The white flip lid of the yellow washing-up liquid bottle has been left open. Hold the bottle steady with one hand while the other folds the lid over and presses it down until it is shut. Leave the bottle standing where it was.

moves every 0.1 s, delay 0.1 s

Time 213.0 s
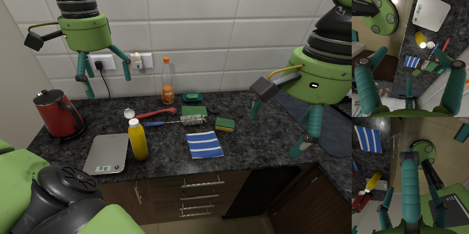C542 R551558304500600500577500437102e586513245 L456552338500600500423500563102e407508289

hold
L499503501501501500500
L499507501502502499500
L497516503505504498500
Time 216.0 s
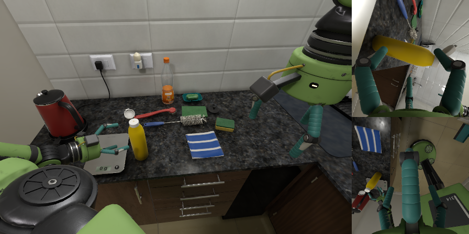C542 R551558304500600500577500437102e586513245 L446622352573531561483421559102e388546286

L499512501511508497500
hold
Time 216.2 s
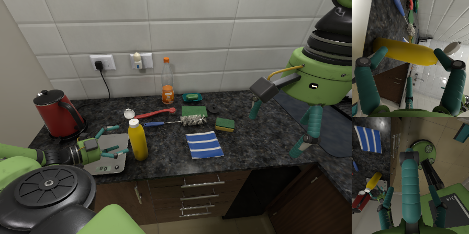C542 R551558304500600500577500437102e586513244 L446625353577524558485417554102e389550290

L500503500
L501501500501501500500
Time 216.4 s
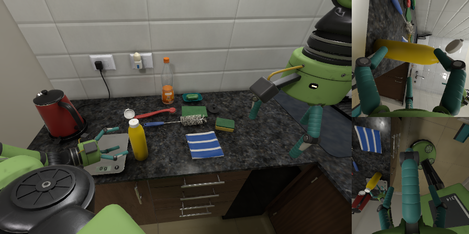C542 R551558304500600500577500437102e586513245 L446626353579521557485415551102e389551291

hold
hold
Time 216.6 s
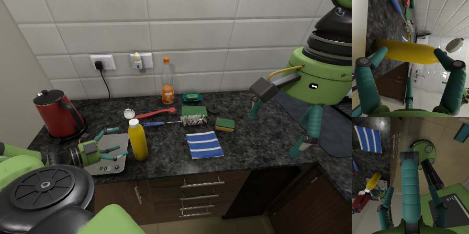C542 R551558304500600500577500437102e586513245 L446626353579521557486415551102e389551291

hold
L502501503
L507502506
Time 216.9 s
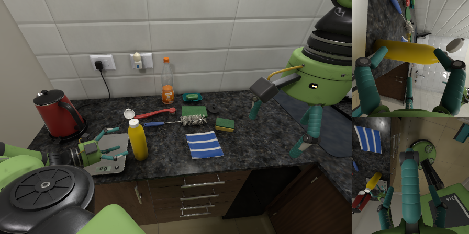C542 R551558304500600500577500437102e586513245 L446626353579521557486415551102e390551291

L515505512
L523507517
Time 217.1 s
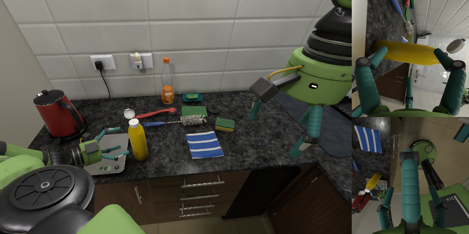C542 R551558304500600500577500437102e586513245 L448626354579521557486415551102e390552293

Re500501500 L529509522e512509529
L532509524e517508535
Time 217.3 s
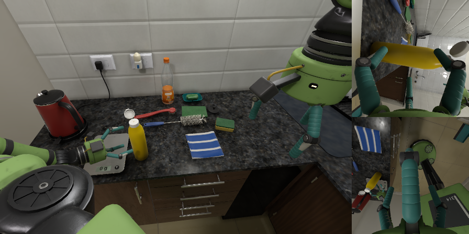C542 R551558304500600500577500437102e586513245 L452628357580521557486415551102e391554296

L532509523e518507535
L529508519e515508530
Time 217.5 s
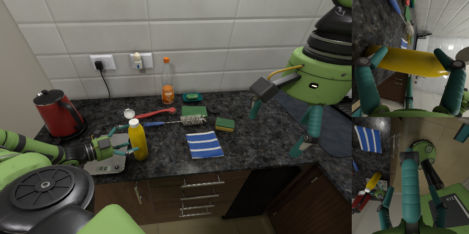C542 R551558304500600500577500437102e586513245 L457629361580521557486415551102e394555302

L521506514e511506521
L514504509500500500460e508504514
